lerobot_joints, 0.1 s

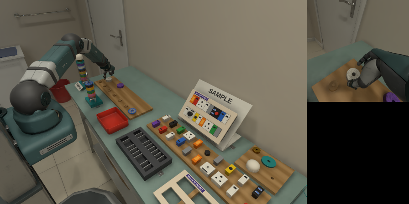R joints -38 71 60 6 35, 650 494 59, -7 38 -92, 98 18 0, 38, tips 15 11 124, 15 83 125, 7 44 74. Torso joints 691. Base. Camera -14 -659 718, 58 58 -58, 70 -71 -1
{"j1.pos": -37.6, "j2.pos": 70.9, "j3.pos": 60.2, "j4.pos": 6.5, "j5.pos": 35.2, "grip.pos": 39, "thumb_x.pos": 14.5, "thumb_y.pos": 10.5, "thumb_z.pos": 124.5, "index_x.pos": 14.5, "index_y.pos": 82.6, "index_z.pos": 125.4, "middle_x.pos": 6.5, "middle_y.pos": 43.6, "middle_z.pos": 74.0, "t1.pos": 690.8, "forward.pos": 0.0, "left.pos": 0.0, "turn_left.pos": 0.0}

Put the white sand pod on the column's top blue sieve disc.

{"j1.pos": -37.5, "j2.pos": 71.3, "j3.pos": 59.9, "j4.pos": 6.2, "j5.pos": 35.1, "grip.pos": 39, "thumb_x.pos": 14.7, "thumb_y.pos": 10.2, "thumb_z.pos": 124.5, "index_x.pos": 14.6, "index_y.pos": 81.9, "index_z.pos": 125.5, "middle_x.pos": 6.5, "middle_y.pos": 43.6, "middle_z.pos": 74.1, "t1.pos": 690.7, "forward.pos": 0.0, "left.pos": 0.0, "turn_left.pos": 0.0}
